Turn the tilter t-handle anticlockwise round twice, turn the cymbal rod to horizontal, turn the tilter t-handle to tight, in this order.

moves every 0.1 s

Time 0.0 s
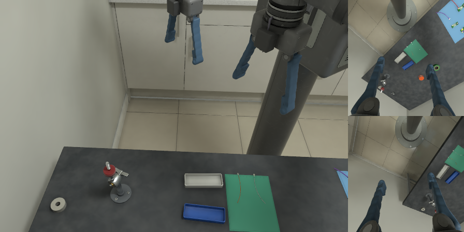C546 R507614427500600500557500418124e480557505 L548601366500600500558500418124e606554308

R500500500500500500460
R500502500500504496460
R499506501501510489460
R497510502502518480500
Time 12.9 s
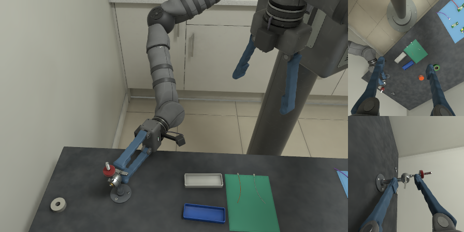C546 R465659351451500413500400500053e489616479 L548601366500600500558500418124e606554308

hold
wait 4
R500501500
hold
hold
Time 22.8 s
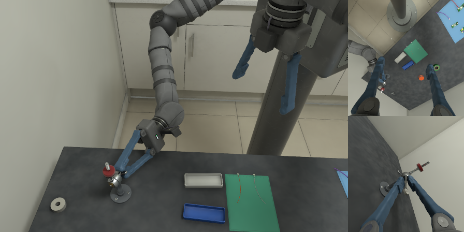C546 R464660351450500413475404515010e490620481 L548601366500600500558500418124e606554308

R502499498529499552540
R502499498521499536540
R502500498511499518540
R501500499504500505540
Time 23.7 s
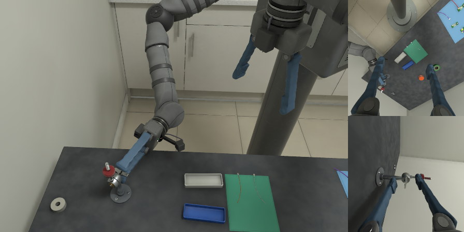C546 R465660351451500413523403487056e488613477 L548601366500600500558500418124e606554308

hold
R500500500490500482500e502506503
R500500500480500465500e505514509
R500500500472500451500
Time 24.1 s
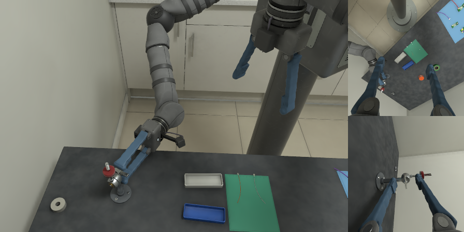C546 R465660351451500413498400501056e488615478 L548601366500600500558500418124e606554308

R500501500471500448500
R500500500470500447500
R500500500470500447500
R500500501470500447500
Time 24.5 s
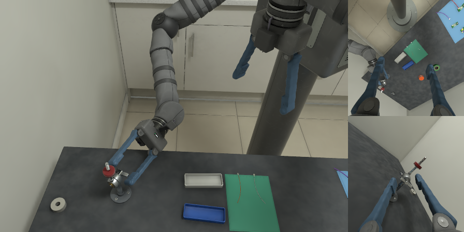C546 R465660351451500413440427533056e492624483 L548601366500600500558500418124e606554308

R500500501470500447500e513523511
R500500501470500447500e514522510
R500497500472500450500e513520508
R499482497480500465500e505508506
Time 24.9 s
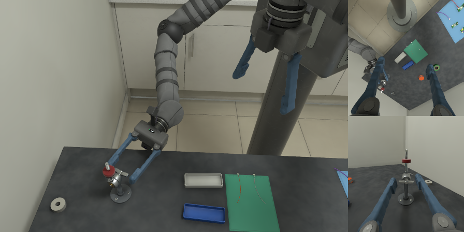C546 R465659351451501413413489548056e496632487 L548601366500600500558500418124e606554308

R497465494489500482500e494493502
R493454486
R490454481500500499486
R489463479
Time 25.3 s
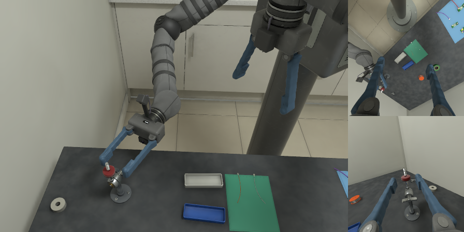C546 R462645346451500413413500549056e494628486 L548601366500600500558500418124e606554308

R490474481
R493487488
hold
hold
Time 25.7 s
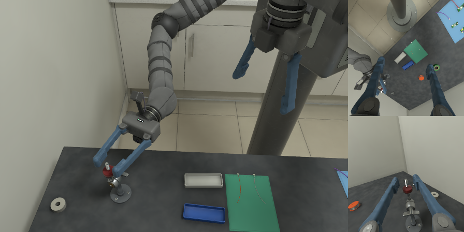C546 R460640342451501413413500549042e492623481 L548601366500600500558500418124e606554308

R500500500500500500460
R500500500500500500460
R500500500500500500474
hold
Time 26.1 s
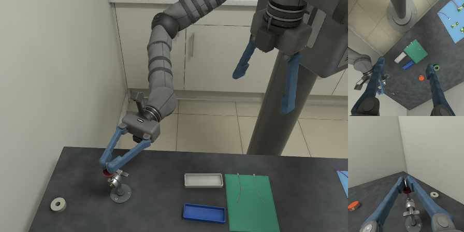C546 R460640342451501413413500549006e492623481 L548601366500600500558500418124e606554308

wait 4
R503500499501500504500
R506500497504500508500
R510501495507500514500
R513502493510500517500
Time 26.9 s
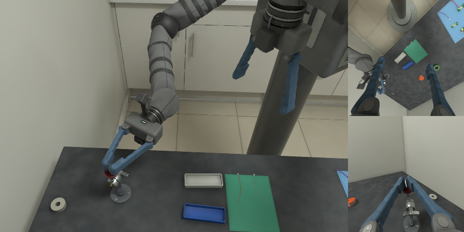C546 R462640341451500413414487549006e492622480 L548601366500600500558500418124e606554308

R514503493511500519500
R514504492511499520500
R514505492511499520500
R513506492512499520500
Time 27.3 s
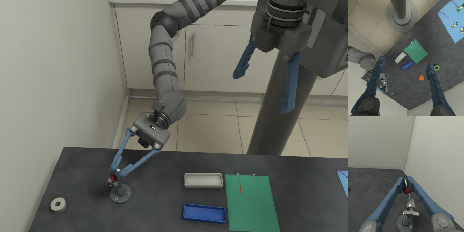C546 R467641339451500413420461545006e491620476 L548601366500600500558500418124e606554308

R513508493512500520500
R512509493512500520500
R512510493511500520500
R511510493511499520500
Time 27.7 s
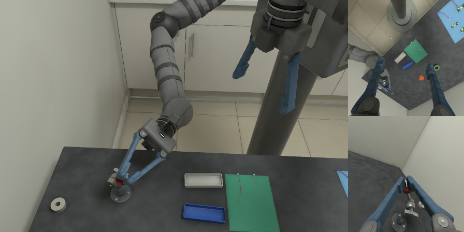C546 R471644336451500413433436538006e491618472 L548601366500600500558500418124e606554308

R510511494512499520500e501492486
R509512494512500520500e501491486
R509513494512500520500
R508514495511500520500
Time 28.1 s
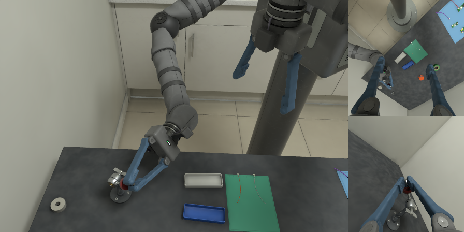C546 R474649334451500413451417527006e492616467 L548601366500600500558500418124e606554308

R507514495512499520500
R506514496512499520500
R505515496512500520500
R504515497511500520500
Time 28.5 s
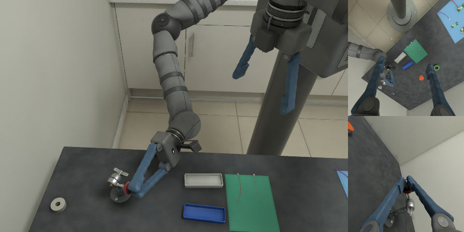C546 R477654333451500413473405515006e493615463 L548601366500600500558500418124e606554308

R503516497512500520500
R502516498512500520500
R501513498510500517500
R500510499507500512538
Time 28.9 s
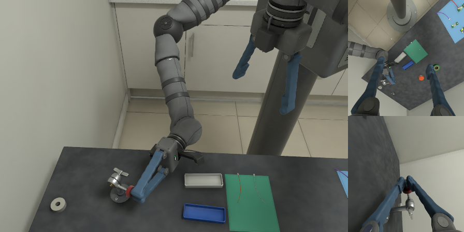C546 R477659333451500413496400503005e495615459 L548601366500600500558500418124e606554308

R500505499504500507500
hold
hold
hold
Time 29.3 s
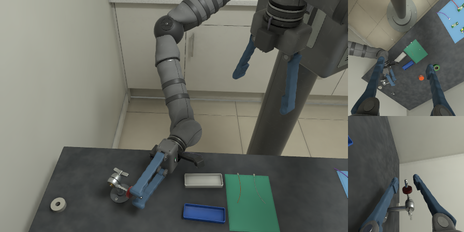C546 R477660333451500413500400500044e496615458 L548601366500600500558500418124e606554308

hold
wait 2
R501500509501500500500
R502500519501500501500
R497500531502500503500
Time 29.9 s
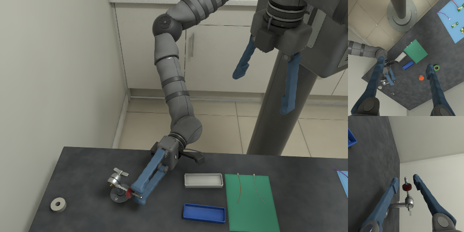C546 R478660336451500413501400499044e494614461 L548601366500600500558500418124e606554308

R488500537502500504500
R476500536502500504500e483488530
R469500532501500503484e485487525
R469500522501500503500
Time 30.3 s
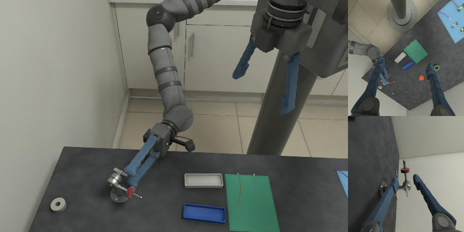C546 R470660348451500413505400497044e489611471 L548601366500600500558500418124e606554308

R474500515
R484500507
hold
hold
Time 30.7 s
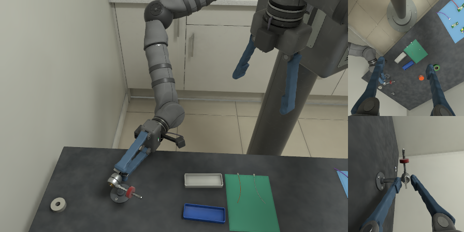C546 R465660351451500413506400496028e487609474 L548601366500600500558500418124e606554308

R500500500500500500472
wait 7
R501498500
hold
hold
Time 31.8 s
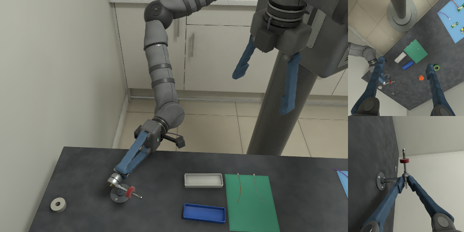C546 R465660351451500413506400496010e487609474 L548601366500600500558500418124e606554308

R501498500489500481500
R501498500478500461500
R501498500470500446500
R501498500467500442500e508527518
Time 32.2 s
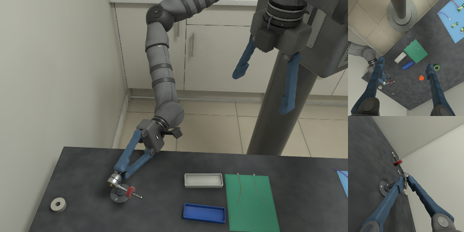C546 R465660351451501413463409519010e488614478 L548601366500600500558500418124e606554308

R501499500466500442500e510527516
R501499500466501442500
R501499500467501442500
R501499500467500441500
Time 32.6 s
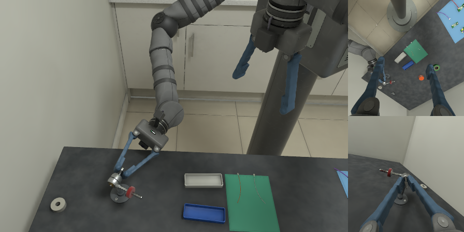C546 R464660351451501413418467546010e491623483 L548601366500600500558500418124e606554308

R502499500467500441500
R502499500466500441500e517527510
R502499499467501441500
R502499499467501441500
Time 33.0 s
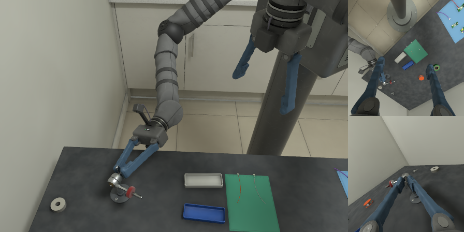C546 R464660351451500413422545544010e497632487 L548601366500600500558500418124e606554308

R502499499467500441500
R503499499466500441500
R503499499466500441500e527528503
R503499499468500444540
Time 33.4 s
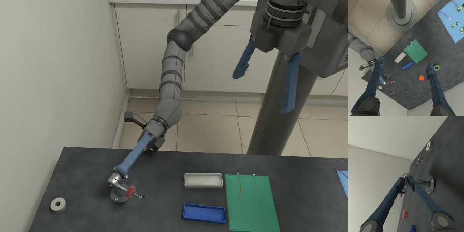C546 R464660351451500413474595515010e505642489 L548601366500600500558500418124e606554308

R503499499478500461540
R503499499488500479540
R502499499496500493540
R500501500499500498523
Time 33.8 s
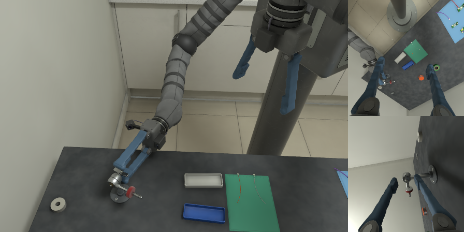C546 R465659351451500413500600500050e510647489 L548601366500600500558500418124e606554308

R500501500500500500500
hold
hold
R500500500502500503500
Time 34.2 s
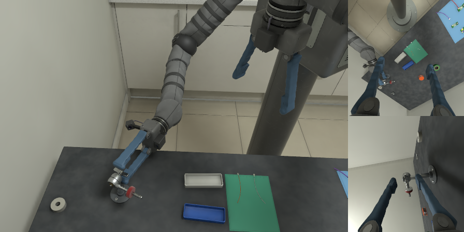C546 R465659351451500413500600500057e510647489 L548601366500600500558500418124e606554308

R501500500511500519500
R500500500521500538500
R500500500529500551500
R499500500531500556500e473472496
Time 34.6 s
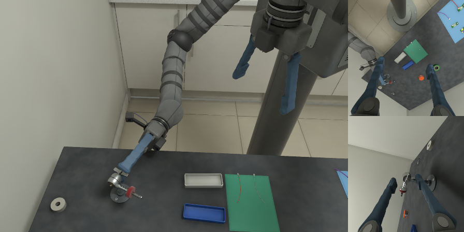C546 R465659351451500413458588523057e505642489 L548601366500600500558500418124e606554308

R499500500532500557500
R499500500532500557500
R499500501532500557500
R500500500532500556500
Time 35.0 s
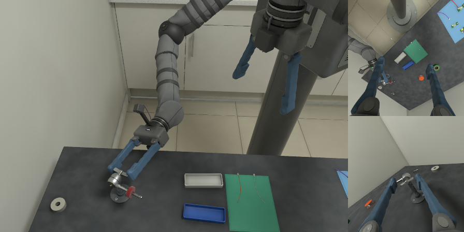C546 R465659351451500413416528547057e497633487 L548601366500600500558500418124e606554308

R500500500532500557500e482472489
R500500499532500557500e483471487
R500500500532500557500e484471486
R500500500532500556500
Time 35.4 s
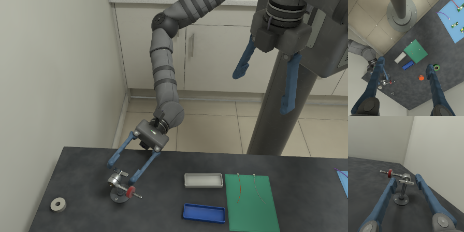C546 R465659351451499413423452543057e492624483 L548601366500600500558500418124e606554308

R500500500532500556500
R500500500532500557468
R500500500532500557500e491472482
R500500500531500554500
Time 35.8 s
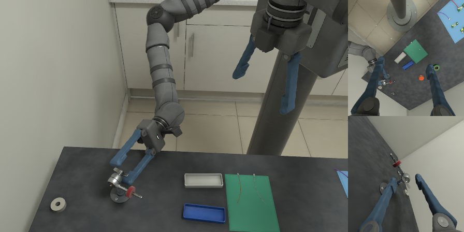C546 R465659351452499412467407519057e488615478 L548601366500600500558500418124e606554308

R499500500522501538500
hold
hold
R500500500501500500475
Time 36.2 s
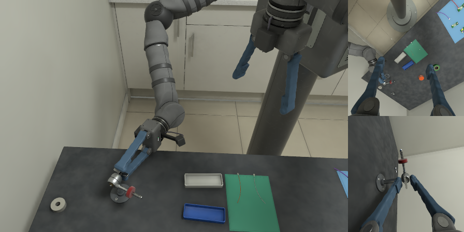C546 R465659351451500413500400500019e487610475 L548601366500600500558500418124e606554308

hold
hold
hold
R500498500498500497500
R500498500489500481500
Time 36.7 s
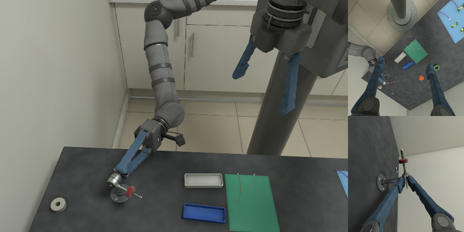C546 R465660351451501413499400500010e487610475 L548601366500600500558500418124e606554308

R500498499479500463500
R500498500471500449500
R500499500468501445500e509526516
R500499500467501444500e510526514
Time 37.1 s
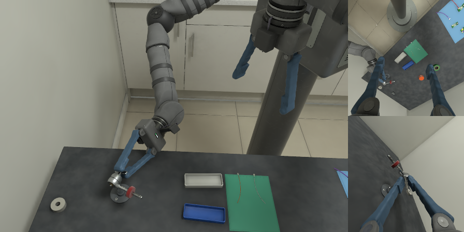C546 R465660351452501412450417526010e489617480 L548601366500600500558500418124e606554308

R501499499467501444500
R501499499468500443500
R501499499468500443500
R501500499468500443500
